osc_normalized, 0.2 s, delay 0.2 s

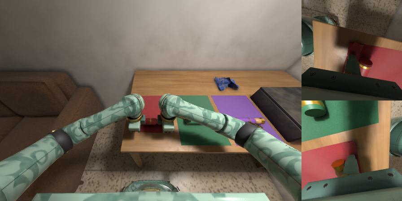R 403 -77 14, 0 0 -100, -100 1 0, 0. L 404 71 15, 0 1 -100, 100 -1 0, 0. Base. Head 0 50. Camera 168 0 528, 64 0 -77, 0 -100 0

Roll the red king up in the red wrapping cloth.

[-0.052, 0.000, -0.004, 0.000, 0.000, 0.000, 0.96, -0.053, -0.001, -0.002, 0.000, 0.000, 0.000, 0.96, 0.000, 0.000, 0.000, 0.000, 0.000]
